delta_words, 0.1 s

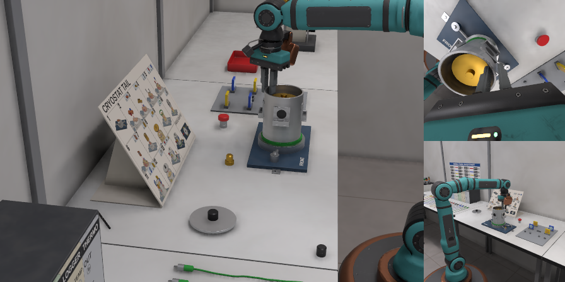R 172 657 1715, 1 100 0, -76 1 65, 16. Camera 827, 0 44 90, 100 -1 0

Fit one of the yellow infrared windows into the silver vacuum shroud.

R right 1 up 5 tipaway 0
